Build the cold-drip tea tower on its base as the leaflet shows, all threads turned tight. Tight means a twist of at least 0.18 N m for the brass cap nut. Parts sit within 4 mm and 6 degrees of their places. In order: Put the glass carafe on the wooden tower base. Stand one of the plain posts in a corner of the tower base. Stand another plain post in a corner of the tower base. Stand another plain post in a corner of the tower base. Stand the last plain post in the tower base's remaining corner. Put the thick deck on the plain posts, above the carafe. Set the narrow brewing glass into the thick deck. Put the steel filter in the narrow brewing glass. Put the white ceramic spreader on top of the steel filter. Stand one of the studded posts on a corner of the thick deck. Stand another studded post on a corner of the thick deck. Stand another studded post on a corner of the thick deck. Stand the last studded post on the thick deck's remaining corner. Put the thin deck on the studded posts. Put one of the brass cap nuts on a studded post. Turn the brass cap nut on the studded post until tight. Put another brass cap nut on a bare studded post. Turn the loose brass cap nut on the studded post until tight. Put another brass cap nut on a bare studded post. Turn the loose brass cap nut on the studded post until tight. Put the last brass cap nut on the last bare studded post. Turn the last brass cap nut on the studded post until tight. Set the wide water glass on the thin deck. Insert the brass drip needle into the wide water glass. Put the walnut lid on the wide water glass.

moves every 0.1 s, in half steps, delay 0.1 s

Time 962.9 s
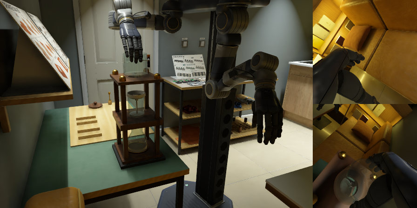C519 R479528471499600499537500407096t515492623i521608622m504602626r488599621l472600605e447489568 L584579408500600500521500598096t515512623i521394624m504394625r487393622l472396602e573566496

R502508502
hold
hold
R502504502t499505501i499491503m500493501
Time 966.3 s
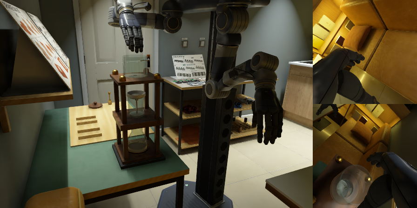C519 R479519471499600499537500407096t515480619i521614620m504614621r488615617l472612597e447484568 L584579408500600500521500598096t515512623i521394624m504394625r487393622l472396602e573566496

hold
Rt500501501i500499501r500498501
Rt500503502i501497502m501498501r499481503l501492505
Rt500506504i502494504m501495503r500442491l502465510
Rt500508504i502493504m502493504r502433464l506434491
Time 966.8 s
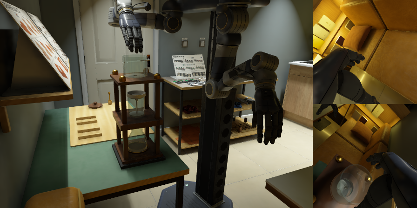C519 R479519471499600499537500407096t515481620i522612621m505613622r487601620l472606601e447484568 L584579408500600500521500598096t515512623i521394624m504394625r487393622l472396602e573566496

Rt500505503m501494503r503452449l506439462
Rt500503501r502483461l506468457
Rl502494474
Rr500500495
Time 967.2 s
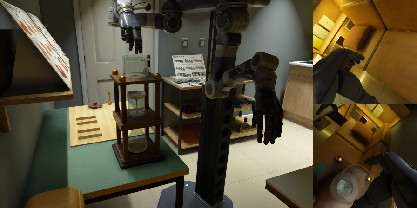C519 R479519471499600499537500407096t515488623i523604625m506607625r490540569l479538566e447484568 L584579408500600500521500598096t515512623i521394624m504394625r487393622l472396602e573566496

R502498504t500505501i500496500m500496500l500501495
R496498520500504502500t500514501i500488500m500488500
R486498541500510502500t500515501m500488500
R478496564500516500500t500512500i501493499m500488500
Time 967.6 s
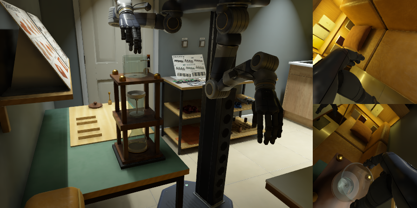C519 R478519474498600499535500406083t515498625i523594627m506598625r490540566l478539560e447484570 L584579408500600500521500598096t515512623i521394624m504394625r487393622l472396602e573566496

R470496584500520498500t500512500i501491500m500488500e506500591
R466498593500522500500t500513500i500488500m500488500e513504604
R465502597500522500500t500513500i500489500m501488500e523508606
R465510595500522500500t500510500i500489500m501488500e531516605
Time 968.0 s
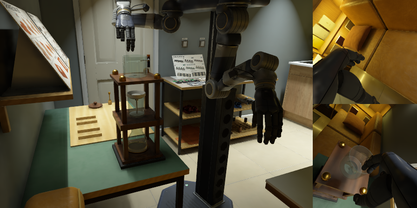C519 R471519492498600499519499402054t515514625i524582626m506583625r490540566l478539560e448485589 L584579408500600500521500598096t515512623i521394624m504394625r487393622l472396602e573566496

R466518593500522498500t500501500i500498500m500498500e539524600
R468524594502522498500t501515497i499491499m499492498r500501498l501500498e548524597
R468530594502522500500t500503500i500495500m500496500r500501500l501500500e556528593
R468536590502522500500t501513497i499491498m500491498r500500499l500500499e562538588
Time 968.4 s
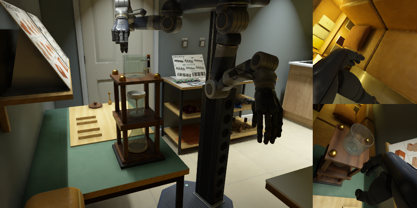C519 R463523513499600499502499400032t516526623i523573625m506573625r490540565l479539559e458490612 L584579408500600500521500598096t515512623i521394624m504394625r487393622l472396602e573566496

R468542588500522500500t499495501i501500500m500499501r500500501l500500501e570542576
R468546586500520500500e576540571
R470546586502520500500e579538561
R470546584502520500500e580538551
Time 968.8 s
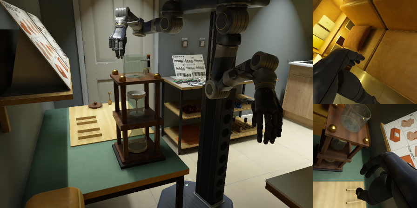C519 R455533532499600499486499401032t515524624i524571625m506571625r490540566l479539559e474499630 L584579408500600500521500598096t515512623i521394624m504394625r487393622l472396602e573566496

R468546584500520500500e582536543
R468546586500522500500e583534535
R470546586502522500500e578532527
R470546584502520500500e571528518
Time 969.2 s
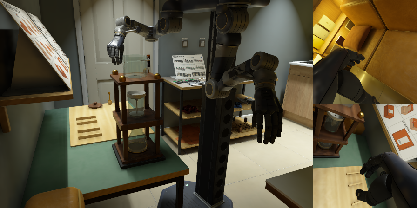C519 R448544551499600499470499405034t515522624i524571625m506571625r490540566l479539560e492507640 L584579408500600500521500598096t515512623i521394624m504394625r487393622l472396602e573566496

R471544580502520500500
R479534560502514500500e544532502
R487518535500508502500e526570480
R490512525500506502500e517622449
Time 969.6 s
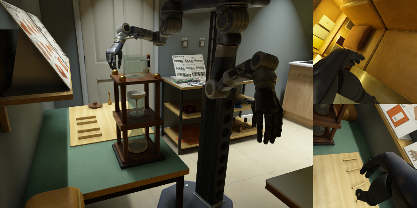C519 R442552567499600500458499409034t515522624i524571625m506571625r490540566l479539560e506515643 L584579408500600500521500598096t515512623i521394624m504394625r487393622l472396602e573566496

R492514527502508500500e513612443
R492516527502508498500e510568459
R491516529502506500500e509550465
R484524547500512500500e513566447
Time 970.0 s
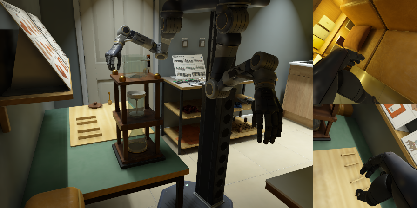C519 R440556573499600500453499412034t515522624i524571625m506571625r490540566l479539560e510539631 L584579408500600500521500598096t515512623i521394624m504394625r487393622l472396602e573566496

R474538570500518500500e516570435
R471546582502520500500e513558441
R470548586502520500500e505544448
R468546586502520500500e494534453
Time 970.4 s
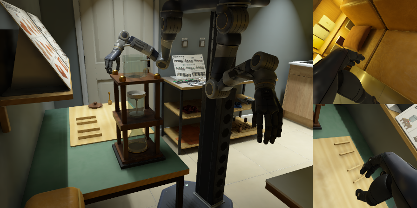C519 R434564588499600499442499419034t515522624i524571625m506571625r490540566l479539560e513550620 L584579408500600500521500598096t515512623i521394624m504394625r487393622l472396602e573566496

R468546586502522500500e488526459
R468546586502522500500e481518466
R468546586502520500500e476512472
R468546586502520500500e470506479
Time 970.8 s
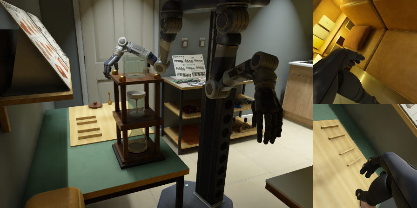C519 R427575607500600500430500429034t515522624i524571625m506571625r490540566l479539560e510556611 L584579408500600500521500598096t515512623i521394624m504394625r487393622l472396602e573566496

R468546586502522502500e467502485
R466544585502522502500e470494499
R466544585502522502500
R466542587502522502500
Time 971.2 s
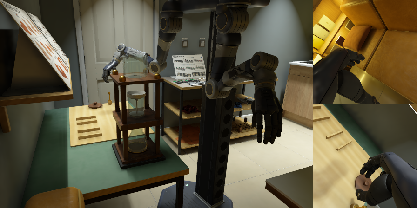C519 R420586626500600499419500441034t515522624i524571625m506571625r490540566l479539560e504556609 L584579408500600500521500598096t515512623i521394624m504394625r487393622l472396602e573566496

R466542585502520502500
R471546574502518502500
R477550558502514502500
R485546537504510502500
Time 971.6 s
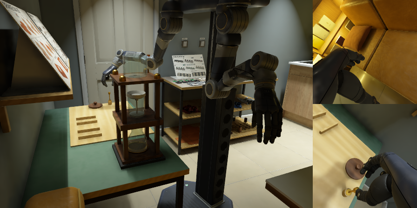C519 R414598643501600499412500453034t515522624i524571625m506571625r490540566l479539560e498550614 L584579408500600500521500598096t515512623i521394624m504394625r487393622l472396602e573566496

R492536517
R497518506
hold
R502496500
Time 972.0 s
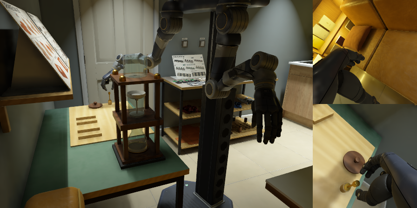C519 R412605646500600500410500456034t515522624i524571625m506571625r490540566l479539560e495548615 L584579408500600500521500598096t515512623i521394624m504394625r487393622l472396602e573566496

R502498500
hold
hold
R502506498
R502516498
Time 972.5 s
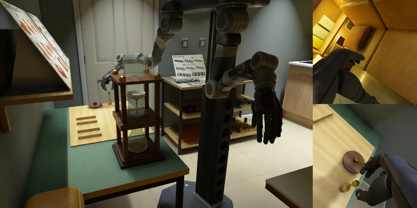C519 R412606646500600500410500456034t515522624i524571625m506571625r490540566l479539560e495548615 L584579408500600500521500598096t515512623i521394624m504394625r487393622l472396602e573566496

R502522496
R502522498
R502520498
R502516500
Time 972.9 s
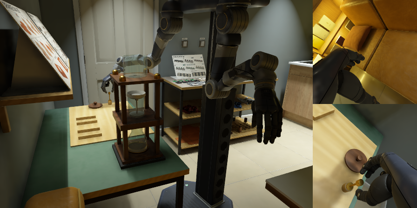C519 R412610646500600500410500455034t515522624i524571625m506571625r490540566l479539560e494548615 L584579408500600500521500598096t515512623i521394624m504394625r487393622l472396602e573566496

R502510500
hold
hold
hold
hold
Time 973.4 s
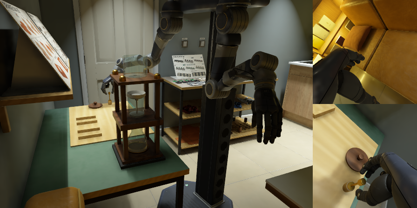C519 R412612646500600500410500456034t515522624i524571625m506571625r490540566l479539560e493548614 L584579408500600500521500598096t515512623i521394624m504394625r487393622l472396602e573566496

R504498498
R504496496
hold
hold
hold
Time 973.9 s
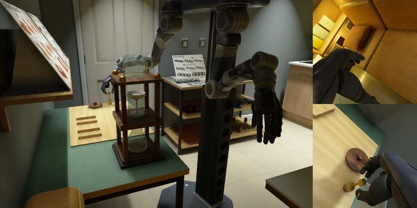C519 R412612646500600500410500456034t515522624i524571625m506571625r490540566l479539560e494548614 L584579408500600500521500598096t515512623i521394624m504394625r487393622l472396602e573566496

Rt500505500i500496500m500495500
hold
Rt500505500i499495500m500495500
Rt500504500i499495500m500495500
Rt500504500i500495500m500495500
